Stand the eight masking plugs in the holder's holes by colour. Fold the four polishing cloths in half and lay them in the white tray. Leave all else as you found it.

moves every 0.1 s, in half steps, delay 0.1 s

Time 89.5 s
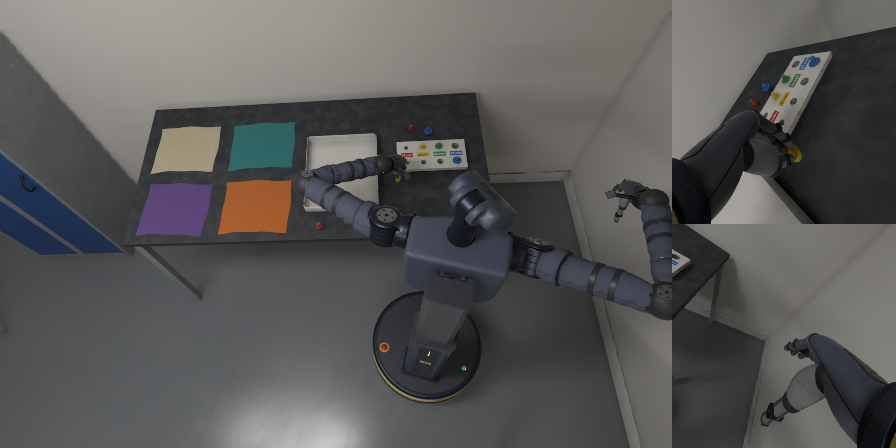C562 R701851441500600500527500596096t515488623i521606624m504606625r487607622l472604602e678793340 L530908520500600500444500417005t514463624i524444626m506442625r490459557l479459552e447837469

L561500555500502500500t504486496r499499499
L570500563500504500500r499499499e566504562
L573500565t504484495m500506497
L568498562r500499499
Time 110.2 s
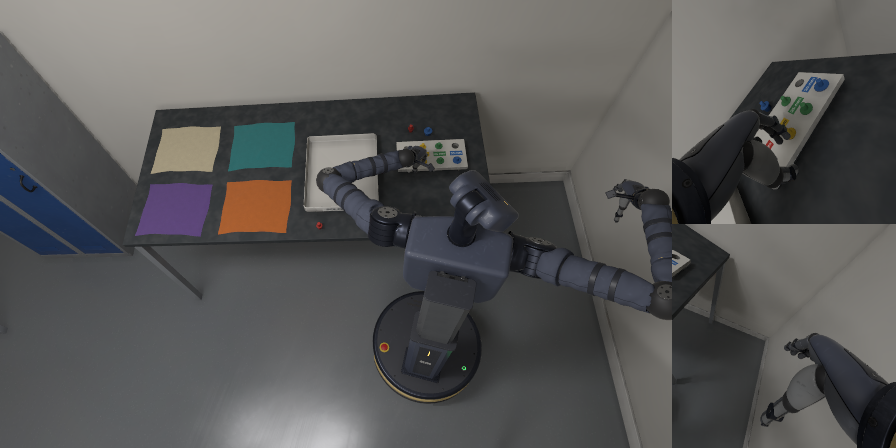C562 R701851441500600500527500596096t515488623i521606624m504606625r487607622l472604602e678792340 L544913528504600504453505412041t514481625i524426626m507425626r490460566l479461560e458852476

L424500460499490502500
L422500459499488502500
L422500456497488500500
L422502456497490500500
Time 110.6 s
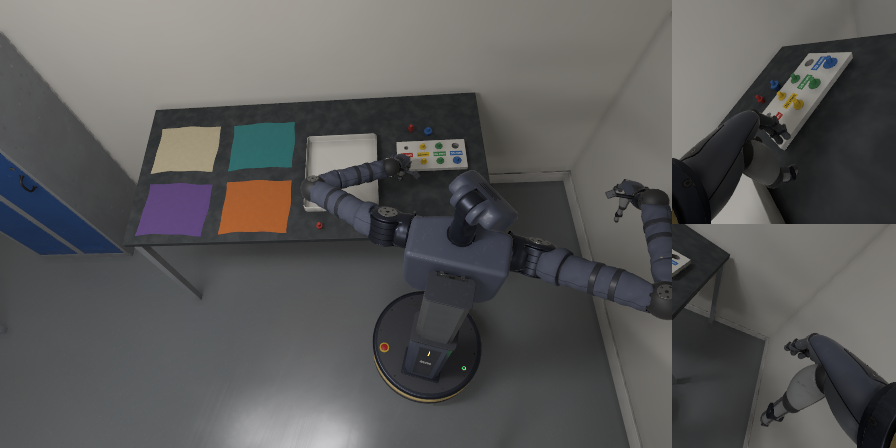C562 R701851441500600500527500596096t515488623i521606624m504606625r487607622l472604602e678792340 L529913520503600503460504408041t514481625i524426626m507425626r490460566l479461560e445846464

L419502457499490502500
L418500455499488502500
L418500455499488502500
L418502455499488502500
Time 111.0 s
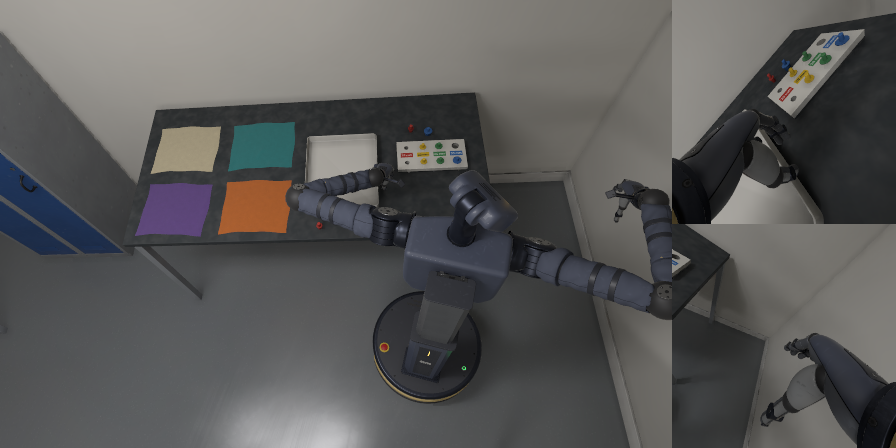C562 R701851441500600500527500596096t515488623i521606624m504606625r487607622l472604602e678792340 L511913510502600503468504405041t514481625i524426626m507425626r490460566l479461560e435836450

L419502454497490500500
L420500455498490499500
L419500457500488500500
L419502457499488502500e485446436
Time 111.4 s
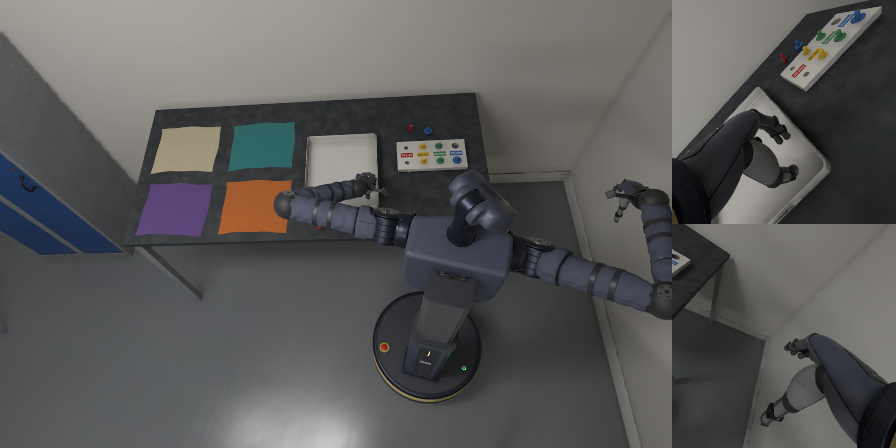C562 R701851441500600500527500596096t515488623i521606624m504606625r487607622l472604602e678792340 L493913500502600503476503403041t514481625i524426626m507425626r490460566l479461560e430823436

L421502458497488500500
L423500458497488500500
L423502458499490502500
L427502460499490502500
